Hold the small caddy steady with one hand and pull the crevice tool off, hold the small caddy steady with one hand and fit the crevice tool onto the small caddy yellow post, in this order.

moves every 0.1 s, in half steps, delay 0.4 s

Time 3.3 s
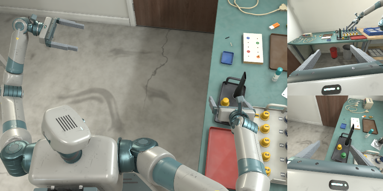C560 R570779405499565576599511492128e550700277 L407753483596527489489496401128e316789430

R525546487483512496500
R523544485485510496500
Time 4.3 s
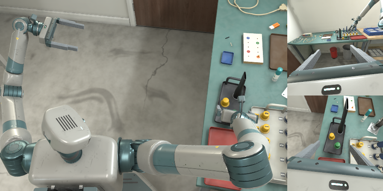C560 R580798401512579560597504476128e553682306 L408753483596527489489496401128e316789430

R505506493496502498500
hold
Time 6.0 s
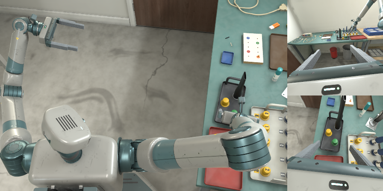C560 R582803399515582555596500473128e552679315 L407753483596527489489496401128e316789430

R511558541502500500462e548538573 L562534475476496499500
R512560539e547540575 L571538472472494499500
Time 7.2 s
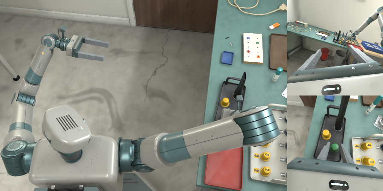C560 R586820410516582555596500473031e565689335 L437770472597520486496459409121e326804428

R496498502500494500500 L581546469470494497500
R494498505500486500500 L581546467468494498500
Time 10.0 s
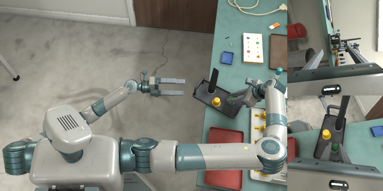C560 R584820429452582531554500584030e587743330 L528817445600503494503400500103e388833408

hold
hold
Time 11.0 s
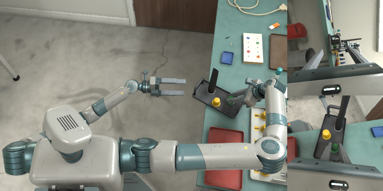C560 R584820429451582531554500584030e588744331 L529817445600504494504400500103e389832408

hold
R498498498500500500518 L510498499
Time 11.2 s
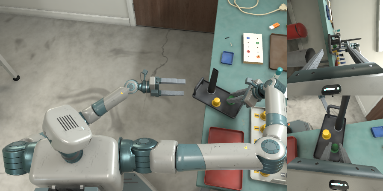C560 R584820429451582531554500584030e588744331 L529817445600504494504400500103e389832408

R500496498 L524498497
R505484493500504500500 L544498497
R513472491502506500500 L552500496e550478500
R513472491502506500500 L542498495e530470519
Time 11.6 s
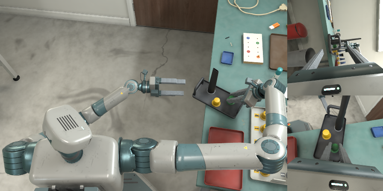C560 R584820429451582531554500584030e588744331 L529816445600504494504400500103e389832408

Le502464536
R502492496500502500500 Le481460548
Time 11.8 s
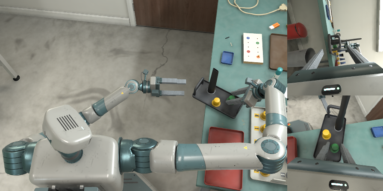C560 R584820429451582531554500584048e588744331 L530817445600504494504400500103e390832408

R498496498 Le475456551
Le479456549
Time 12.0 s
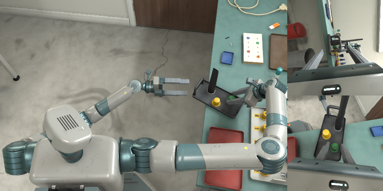C560 R585819429452582531555500584048e587743330 L535817445600504494504400500103e394830408

L498498498e483456544
Le488458538
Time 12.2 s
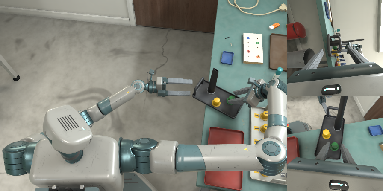C560 R586817428452582533556500583048e587742329 L537817444600504494504400500103e395828410

R500492496500502500500 L502500498e497462530
R509468491502512502500 L522500498e523472512
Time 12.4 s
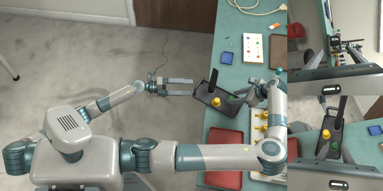C560 R586817428452582533556500583048e587742329 L538817445600504494504400500103e393825415

R515448486504524502504 L540500498e549484493
R505442489506534503500 L550498495e560492481
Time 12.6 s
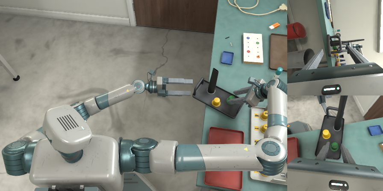C560 R586817428452582533556500583048e587742329 L538817445600504494504400500103e391821418

R485452496506540503500 L544498495e556494480
R466468506509542505503 L534500496e546496483
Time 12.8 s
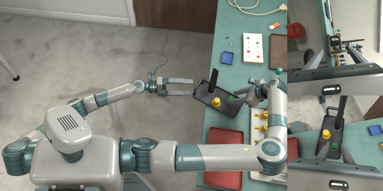C560 R586817428452582533557500582048e587742328 L538817445600504494504400500103e389818421

R455480511509544505506 L524500497500500500493e537496486
R449486514509544505500 L514498498e525496491
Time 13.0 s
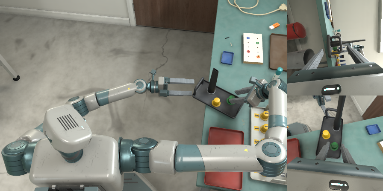C560 R587813428454581536561500579052e587739326 L541817445600504494504400500103e392816422

R447488512506544503503 L508496497500498500483e515496494
R447488512506544503500 Le508498497
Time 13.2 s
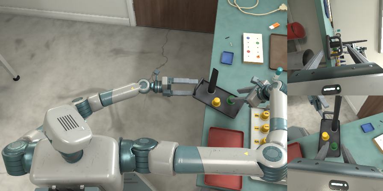C560 R587809427457580542569499572052e585735321 L545817444600504494504400500103e397816420

R447488512509542505503 L498498498500500500460
R447488512509542505500 L498498498500500500460
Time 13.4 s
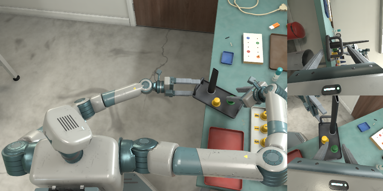C560 R585808428461579547576498566058e583731317 L547817444600504494504400500103e400815419

R449488512509542505503 L498498500500500500490
R453490511508540503500 L498496498500500500490
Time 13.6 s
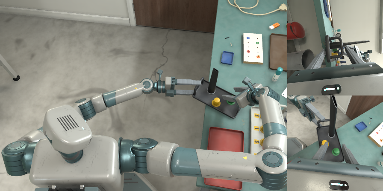C560 R580807429468577555585498553061e582726314 L548817444600504494504400500084e401815418

R455490513508534503500 L498496498500500500490
R460496519506530503500
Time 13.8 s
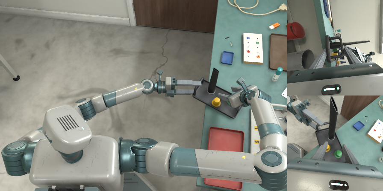C560 R576806430474576560591498542064e580721313 L548817444600504494504400500072e401815418

R463510532506524503500
R471528545504520504500
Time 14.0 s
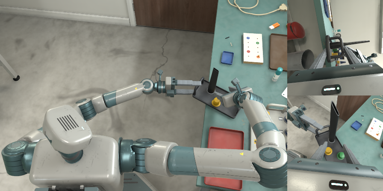C560 R572806431481574564595498530067e577713314 L548817444600503494503400500072e401815418

R478544559 L498498498
R487550564502506502500
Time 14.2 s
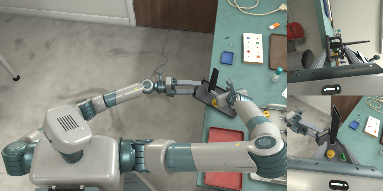C560 R569805432486573567598498522067e573703320 L548817444600503494503400500072e401815418

R492546559
R495538547502500500489
